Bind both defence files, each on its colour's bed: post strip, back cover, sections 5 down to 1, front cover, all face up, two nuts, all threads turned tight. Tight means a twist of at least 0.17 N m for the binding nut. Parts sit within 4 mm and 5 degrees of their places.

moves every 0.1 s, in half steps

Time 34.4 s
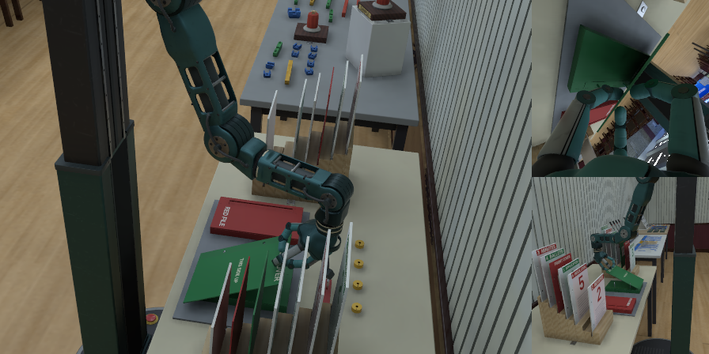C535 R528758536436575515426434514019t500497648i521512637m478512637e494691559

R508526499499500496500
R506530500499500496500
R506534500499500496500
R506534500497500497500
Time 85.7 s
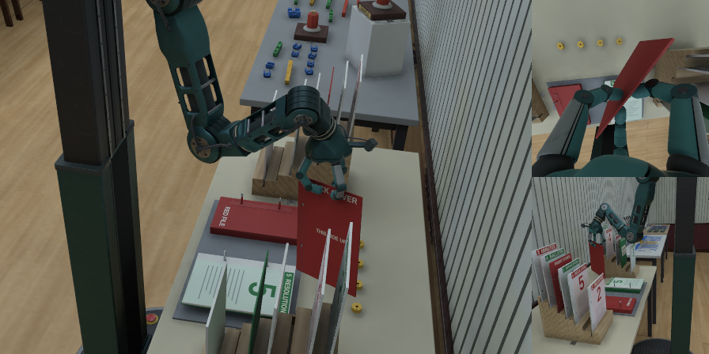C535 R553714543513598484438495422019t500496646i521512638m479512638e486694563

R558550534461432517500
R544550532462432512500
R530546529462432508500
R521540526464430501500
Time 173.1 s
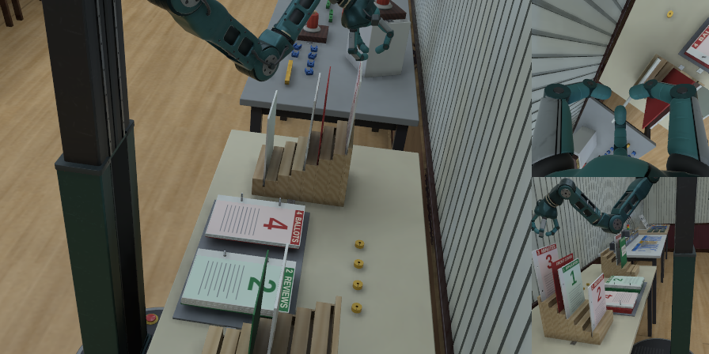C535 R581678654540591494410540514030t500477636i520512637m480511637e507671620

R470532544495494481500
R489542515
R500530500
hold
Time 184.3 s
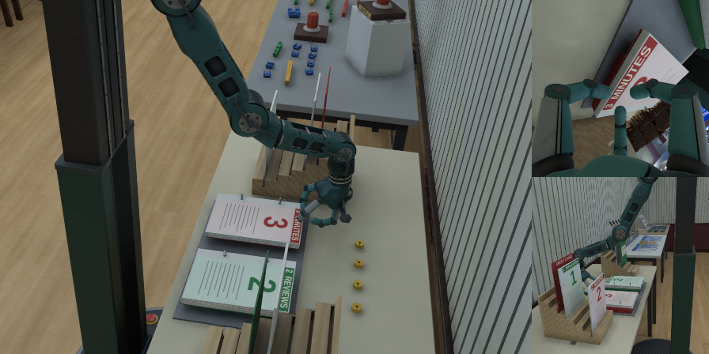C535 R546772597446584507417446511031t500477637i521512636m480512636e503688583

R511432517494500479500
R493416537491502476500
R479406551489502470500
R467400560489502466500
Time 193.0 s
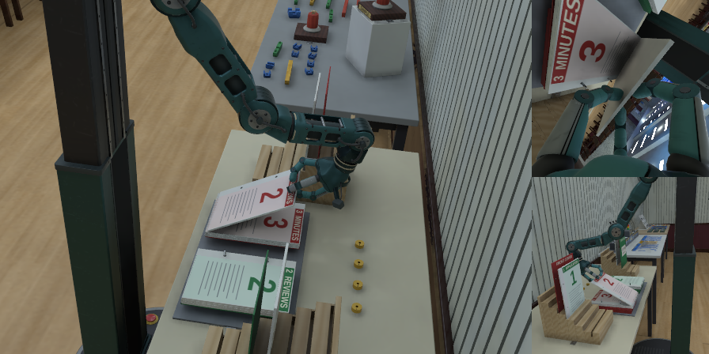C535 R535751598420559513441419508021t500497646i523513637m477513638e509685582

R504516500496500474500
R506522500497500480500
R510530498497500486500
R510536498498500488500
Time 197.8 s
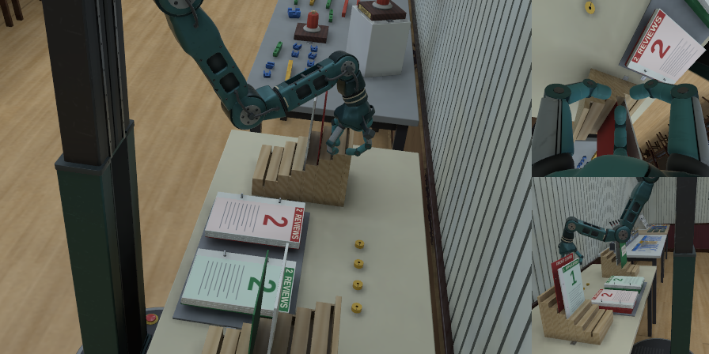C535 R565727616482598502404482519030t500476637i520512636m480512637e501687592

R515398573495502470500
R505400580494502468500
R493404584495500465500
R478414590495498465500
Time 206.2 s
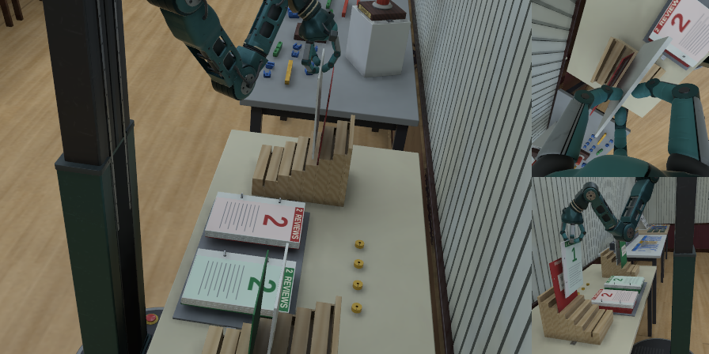C535 R551687645520598498403520513020t500496647i522513638m478513637e494682613

R479494371500500504500
R478502369
R482506370498502501500
R496518371503516501500
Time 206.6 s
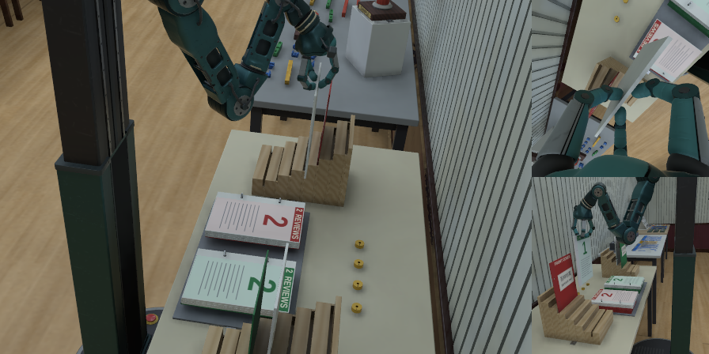C535 R547686618518598498403518513020t500496647i522513638m478513637e493689599

R510530374508532505500
R525540381515550507500
R535546390521562509500
R539552401526568512500
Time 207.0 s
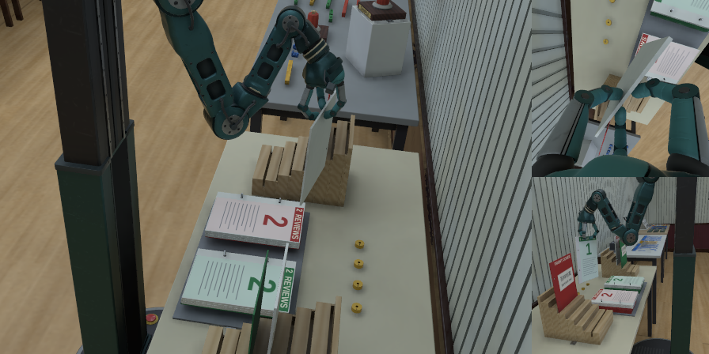C535 R551694593514599504411510545020t500496647i522513638m478513637e491693585

R540554410527570513500
R539556417526572512500
R536558420528572511500
R530560427530572510500
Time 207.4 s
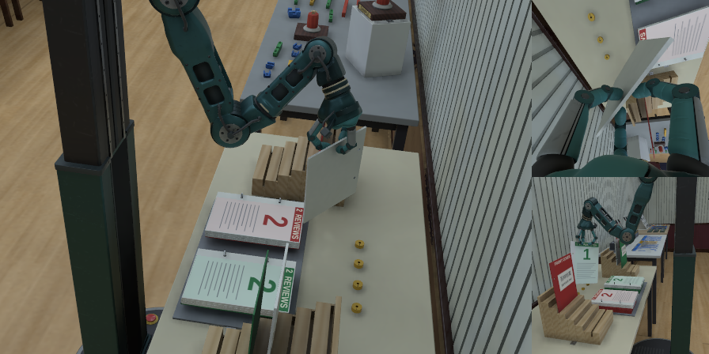C535 R559707575510598519445489583020t500496647i522513638m478513638e494692577

R523560431531574508500
R515558439529574504500
R508554443530574501500
R503548452529574498500
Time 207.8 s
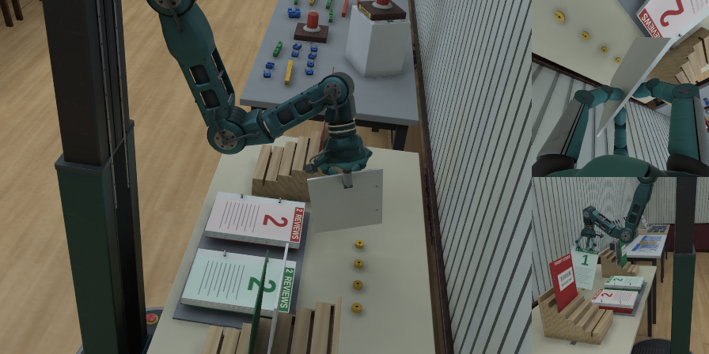C535 R563719562520592533495467594020t500496646i522513638m478513638e494692570

R498542460528574494500
R491536471524574491500
R488530479522576490500
R486524486517576487500
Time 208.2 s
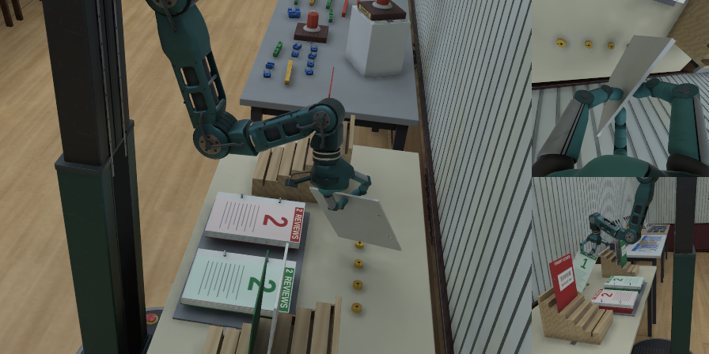C535 R562727556544584532541450576020t500496646i522513638m478513638e486695568

R488518490512572487500
R492508495507546491500
R497502497
hold
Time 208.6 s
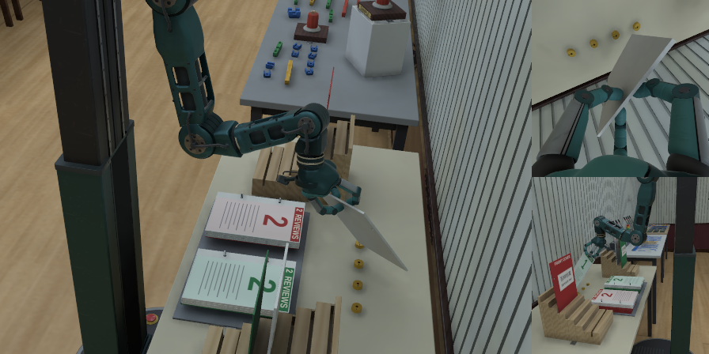C535 R561729554558579519560443555021t500496646i523513638m478513638e479696571

hold
R496504501504530494500
R489508506506560489500
R485512510506572487500
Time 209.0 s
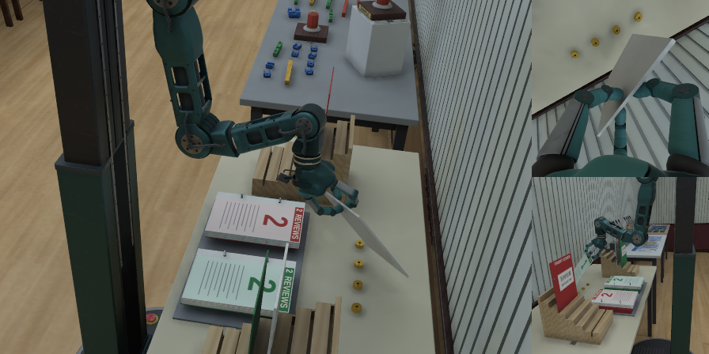C535 R560731554563577509568439541021t500496646i523513638m477513638e475697572

R485512510504572488500
R489510511502572489500
R493508509500572489500
R493508509500572489500
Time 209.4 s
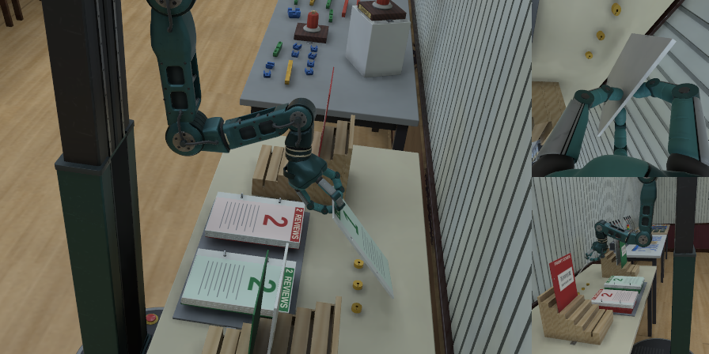C535 R558733555565572475574433502021t500496646i523513638m477513638e470698575

R491508510499570487500
R491506510497570486500
R491506510497572486500
R493506509495574487500
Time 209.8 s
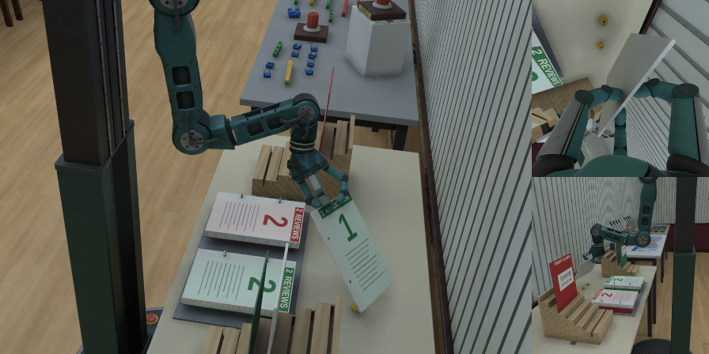C535 R556734556550565443560427468021t500496646i523513638m477513638e473697576

R492504507495574487500
R491502505496576489500
R491502504494578490500
R490500502492578490500
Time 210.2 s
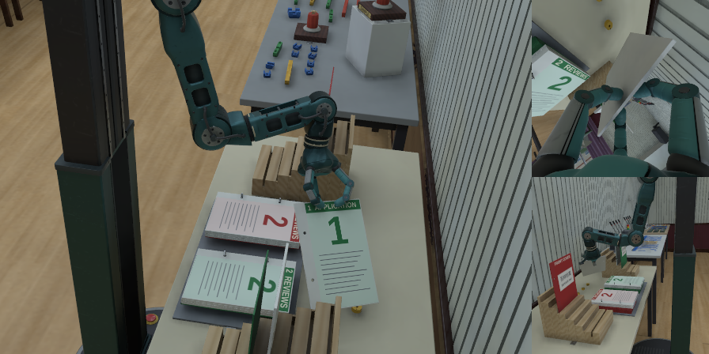C535 R553735557517560422529421446021t500496646i523513638m477513638e484695579

R489496500492578490500
R485496495493578492500
R483496489493580494500
R479496484494580496500
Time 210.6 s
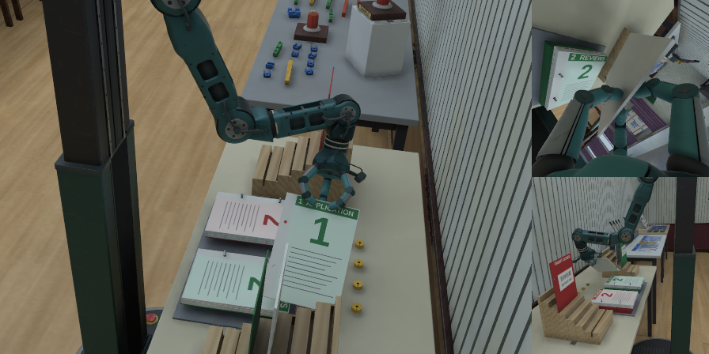C535 R549734556474555421493417445021t500496646i523513638m477513638e498691581

R478496481495580498500
R473498474495580498500
R468498465494580500500
R462500457493580503500
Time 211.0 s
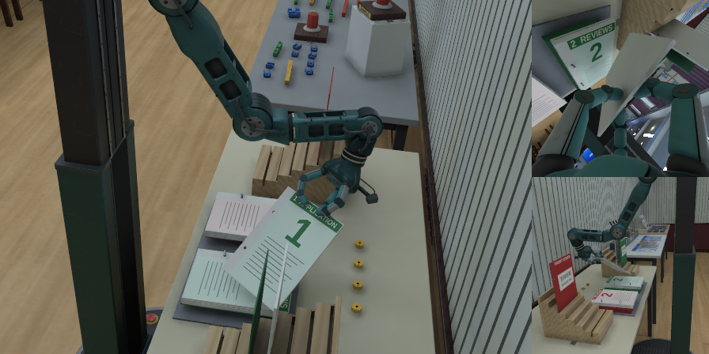C535 R542734552435553446463415461021t500496646i523513638m477513638e507686575

R458500452493580505500
R451504446493580505500
R446508443492576507500
R446522448493568509500
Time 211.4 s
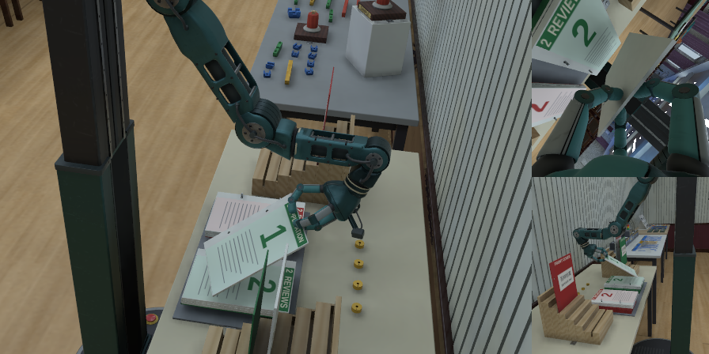C535 R532735542413548489452413491021t500496646i523513638m477513638e510683563

R454536458495556508500
R471546475498532505500
R490544491
R500526500
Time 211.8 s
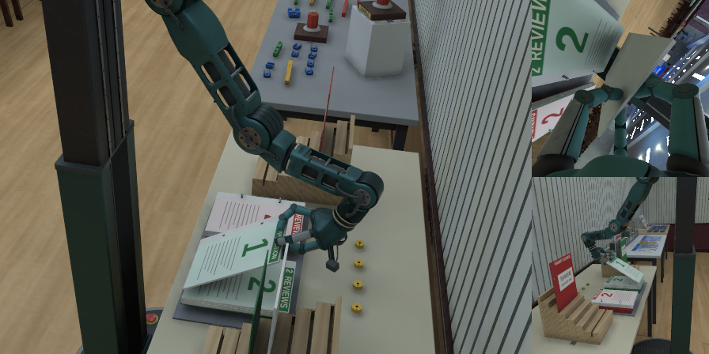C535 R525743536411545512456411505021t500496646i523513638m477513638e511681555

hold
hold
R500500500498500501500
hold
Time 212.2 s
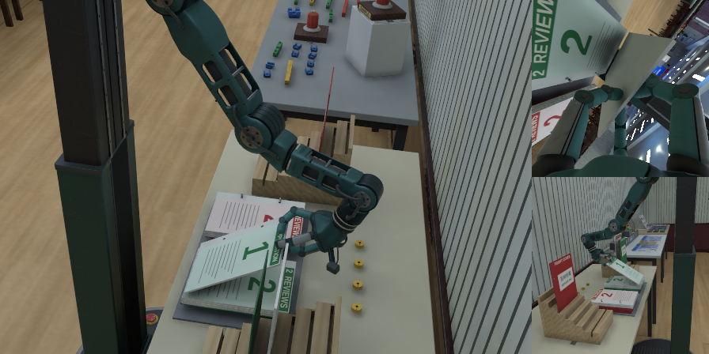C535 R525744537412545512455411506021t500496646i523513638m477513638e511681555

hold
R500508500
R500516500
R502520499499500496500
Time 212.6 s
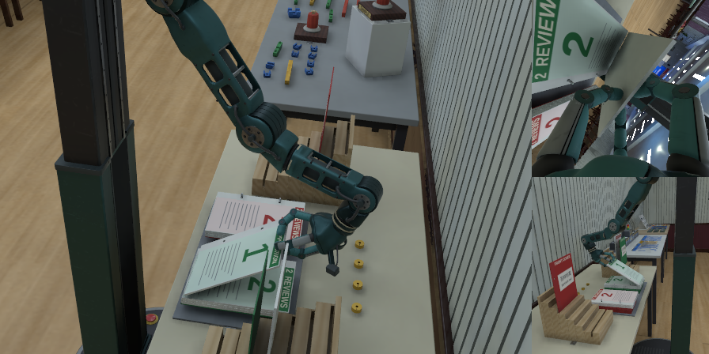C535 R525746537411545511455411506021t500496646i523513638m477513638e512680555

R504518499496500491500
R506520500497500480500
R506520500496500474500
R504520500498500471500
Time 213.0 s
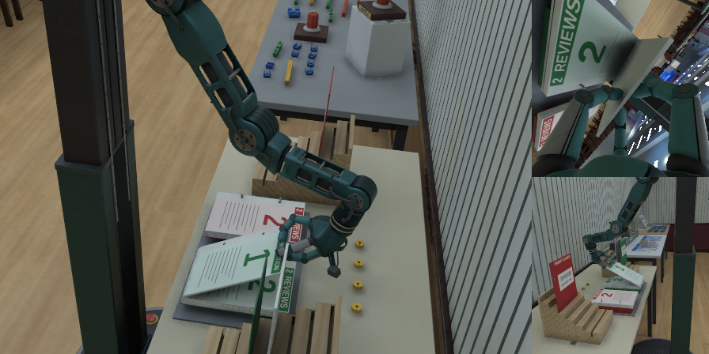C535 R527751536418556510444417508021t500496646i523513638m477513637e506684557

R506522500496500472500
R508530499498500477500
R510540498497500482500
R510546498499500485500
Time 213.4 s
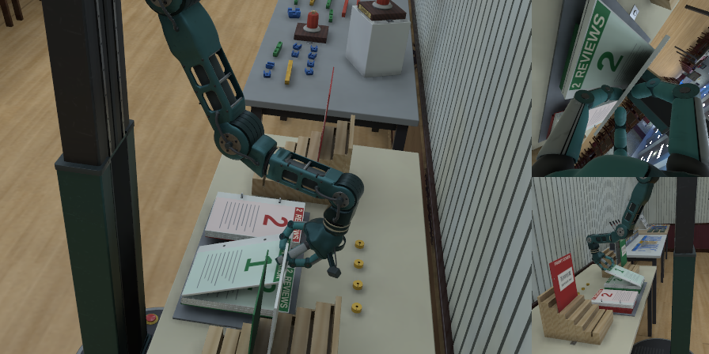C535 R529758536429570509431428510021t500496647i523513637m477513637e500688559

R508548499499500485500
R508538499498500488500
R506526500498500490500
R506520500499498492500
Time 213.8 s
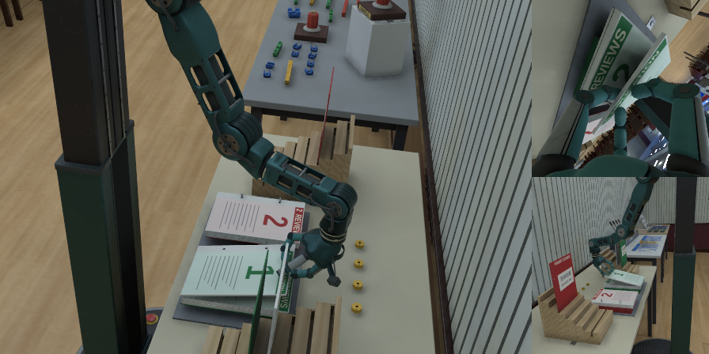C535 R530766536434575508426434510021t500496647i522513637m478513636e499689559

R506522500499500492500
R504520500499500492500
R502518499
R500516500500500494500
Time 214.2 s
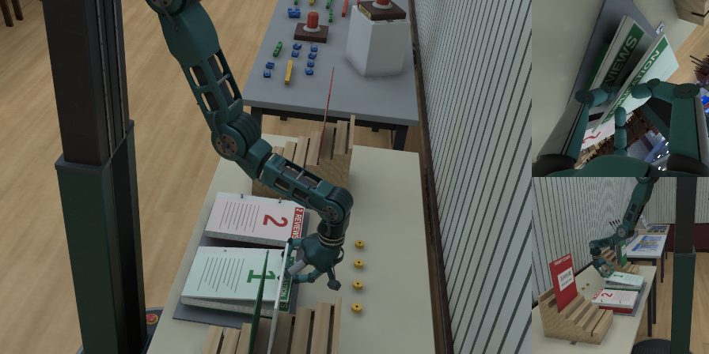C535 R531770536438578508423437510021t500496648i522513636m478513636e498689559

R500516500500500494500
R500510500
R500504500499500498500
R500500500499500498500
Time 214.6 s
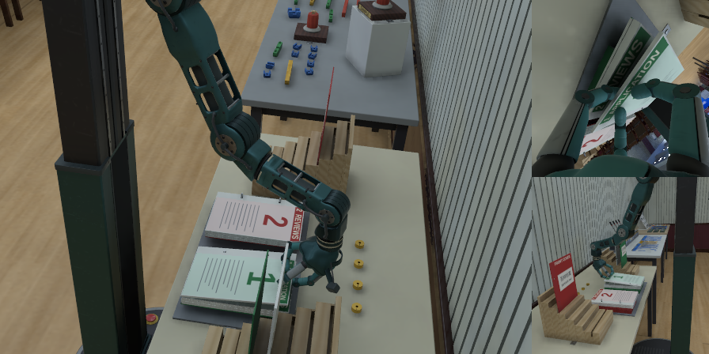C535 R531772536440580508421439510020t500495648i522513636m478513636e498689559

hold
hold
Rt500514490i498499500m502499500
R499500498500498500500t500505497i499500500m501499500
Rt500499500i501500500m499500500
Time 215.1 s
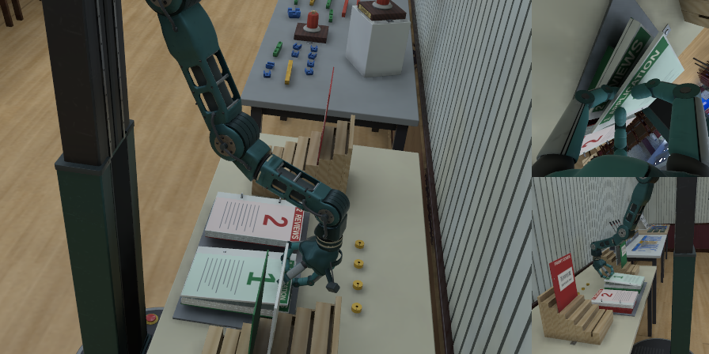C535 R531772536440580507421440510021t500495648i522513636m478513635e497689559

Rt500499500i501501500
Rt500498499i502501500m498501500
Rt500498499i503502500m497502500
Rt500491497i505503502m494503503
Rt500484493i506504504m493504505
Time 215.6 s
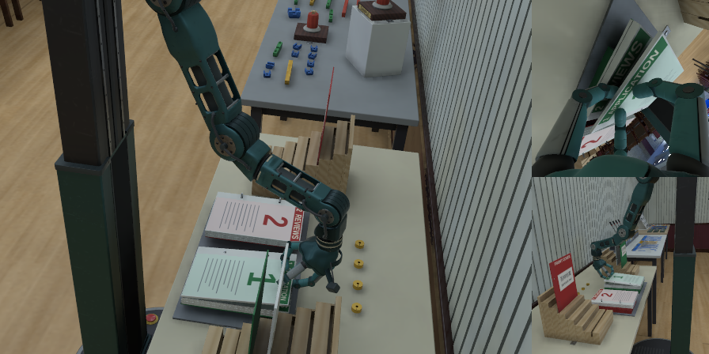C535 R531773535440580507421440510028t500490648i525514636m475514636e497689559

Rt500481489i504502502m495503503
Rt500484486i501501499m499501499
Rt500490487i498499498m502499497
Rt500499495i497498498m503498498
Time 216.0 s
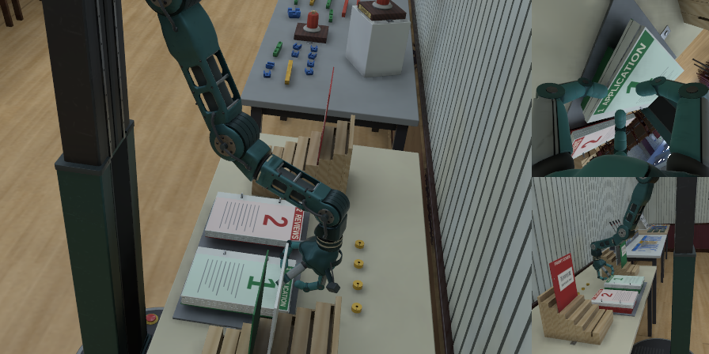C535 R531772535440580507421440510047t500470633i528516637m472516637e497689559

Rt500505502i496498499m504498499
Rt500507505i496498500m504498500
Rt500505504i496498500m504498500
Ri496498500m504498500
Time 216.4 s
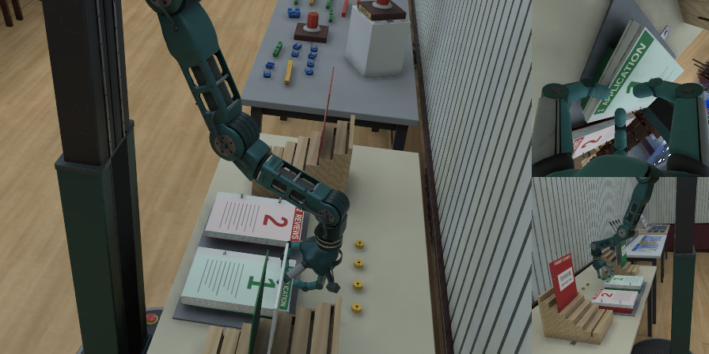C535 R531772535440580507421440510037t500476636i524514637m476514637e497689559

Ri496498500m504498500
hold
hold
R516498498500500494500
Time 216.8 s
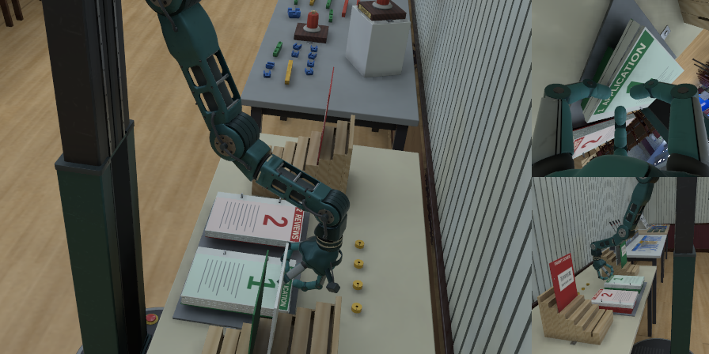C535 R531772535440580507421440510031t500476636i520512636m479512637e497689559

R531494497498500490500
R538476494497500486500
R539454489498500484500
R536430476499500481500
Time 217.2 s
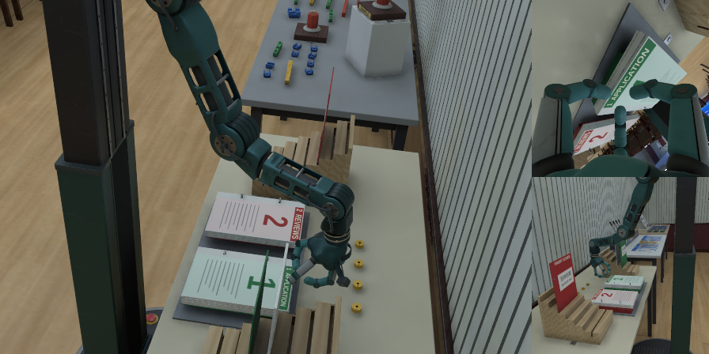C535 R539768534448585506415448510030t500476636i520512636m480512637e497690560

R529410459500500477500
R524396444499498475500
R517388433500498472500
R511386427499498470500
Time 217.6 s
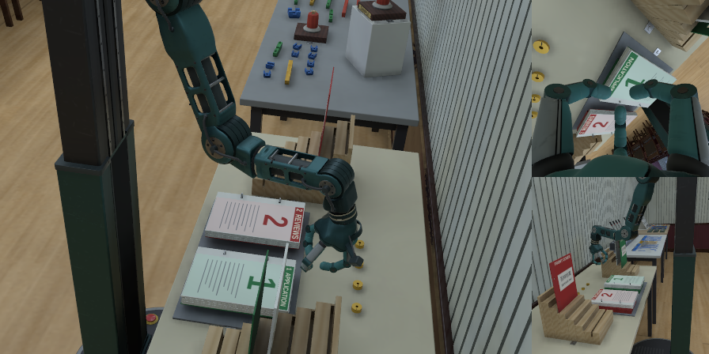C535 R545747523465594505407465510030t500476636i520512636m480512637e493691557

R503388424499498468500
R495388420497498469500
R488390419496498467500
R477394417495498465500
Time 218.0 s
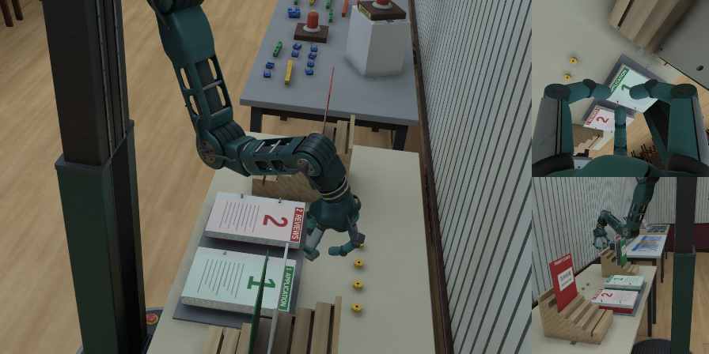C535 R545724507488599502401488509030t500476636i520512636m480512637e490690550

R465400415495498465500
R450410414497500463500
R435420414496502461500
R417440416495504459500
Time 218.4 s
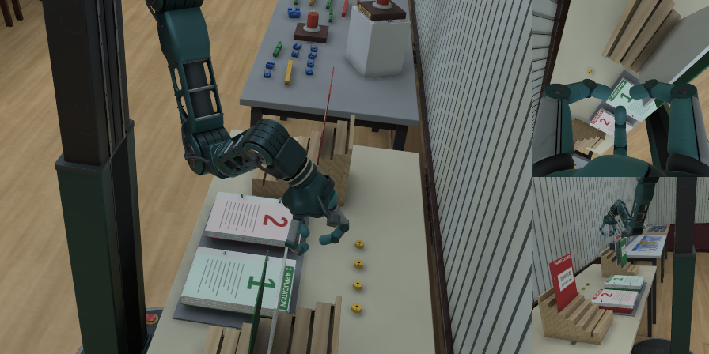C535 R536704489516599499402516509030t500476636i520512636m480512637e483687539

R407458418495504459500
R405492429497506463500
R413522441496508467500
R444546466498506479500
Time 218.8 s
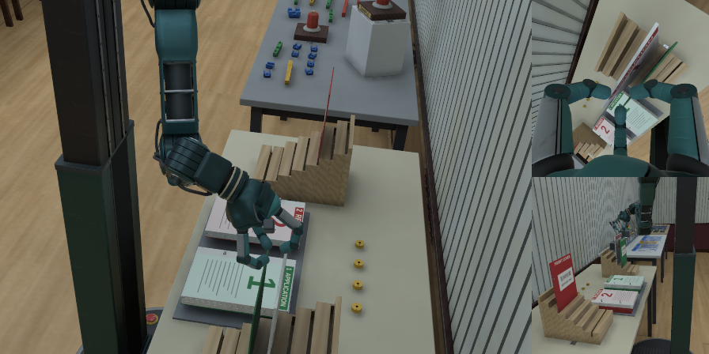C535 R517701474542591495410542512030t500476636i520512636m480512637e469688536

R479552489499502492500
R498536501
R503516501
hold
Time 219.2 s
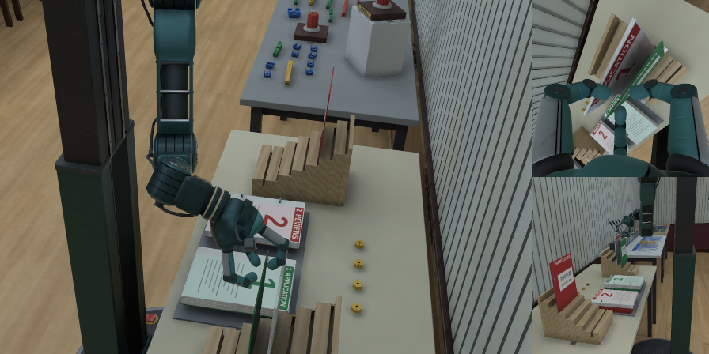C535 R515708472546589494412546512030t500476636i520512636m480512637e467690539

hold
Rt500506504
Rt500509504
Rt500508504
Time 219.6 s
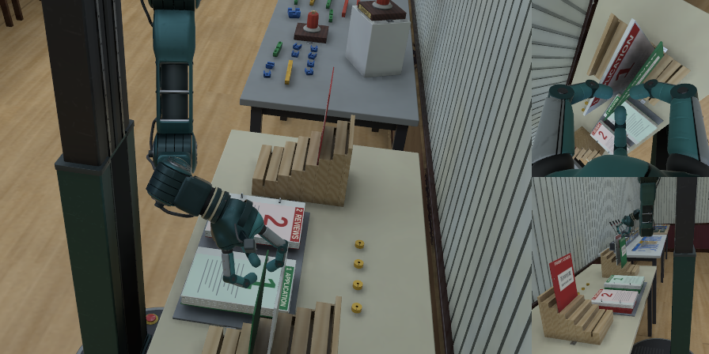C535 R515708472545589494412546512027t500481640i520512636m480512637e467690539

R501500502t500503503
Rt500500503
hold
Rt500499502
hold
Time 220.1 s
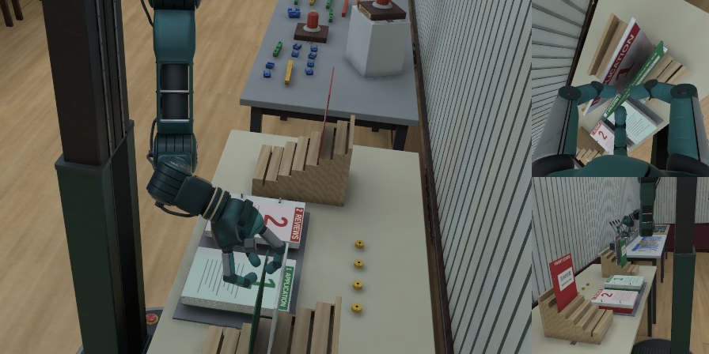C535 R515708472545589494412546512026t500483644i520512636m480512637e467690539

hold
R498516501
R498532501
R499542503
R498540501
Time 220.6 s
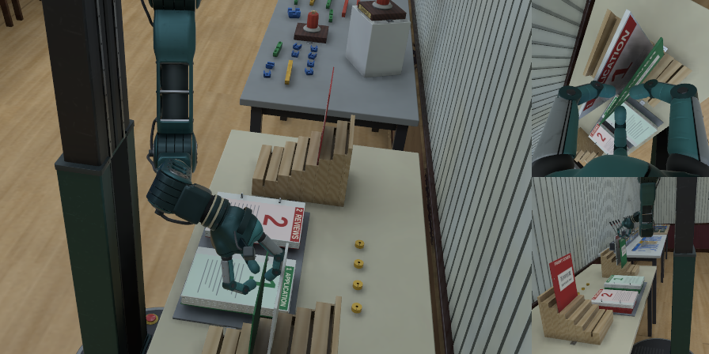C535 R514714472545589494412546512026t500483644i520512636m480512637e467691541

R498532501t500501499
R500522500t500501497
Rt500499497
R500504500t500497498
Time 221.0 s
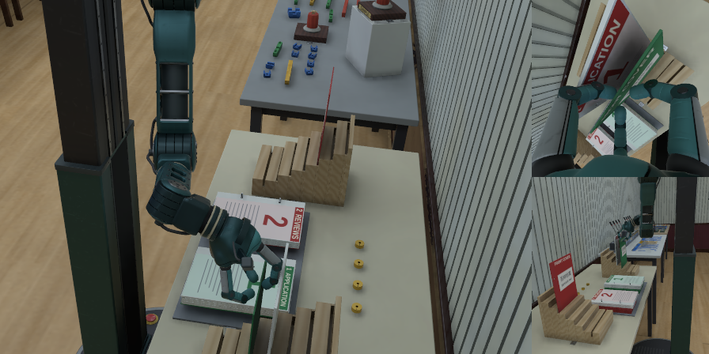C535 R514719472545589494412546512025t500485641i520512636m480512637e467691542

Rt500497498
Rt500498497
Rt500509500
Rt500512503
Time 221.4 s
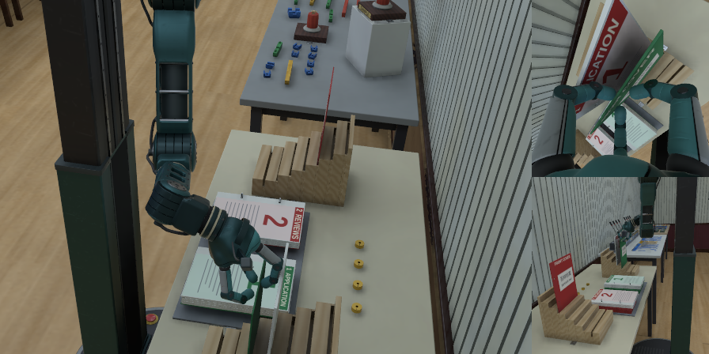C535 R514719472546589494412546512025t500485639i520512636m480512637e467691542

hold
hold
Rt500504499
hold
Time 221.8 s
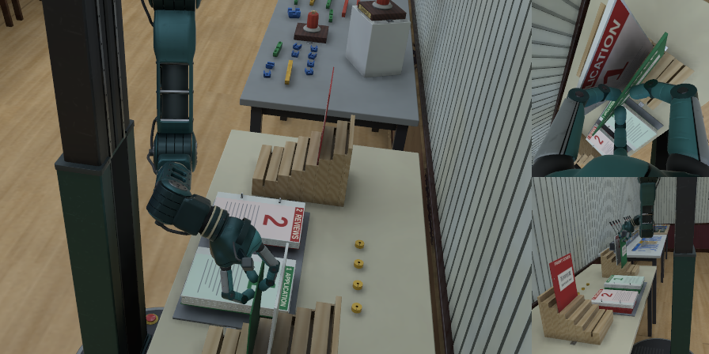C535 R514719472545589494412546512019t500493643i520512637m480512637e467691542

hold
hold
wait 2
R504478499
R506452500
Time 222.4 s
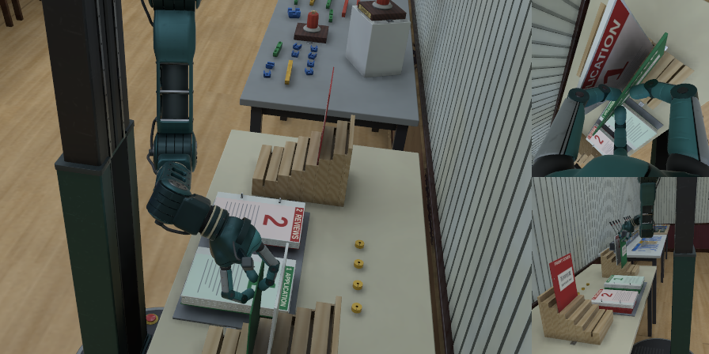C535 R514717472545589494412546513019t500493643i520512637m479512637e467691542

R511428500500500504500
R513420506501500513500
R517418521504498533500
R517424545508500550500
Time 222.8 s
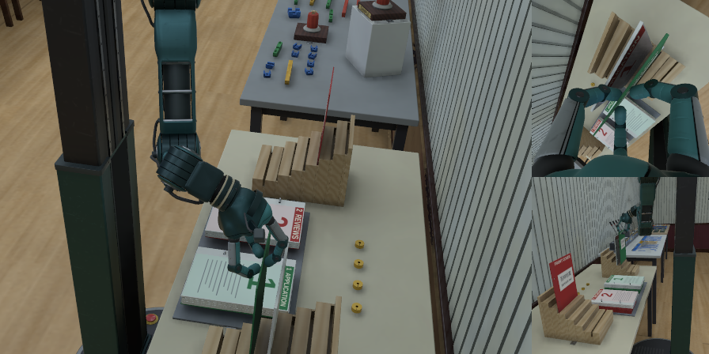C535 R516702474535594495407535512019t500494643i521512637m479512637e471688535

R519444578505512552500
R522468607500526545500
R522494626496534534500
R526512629496538523500
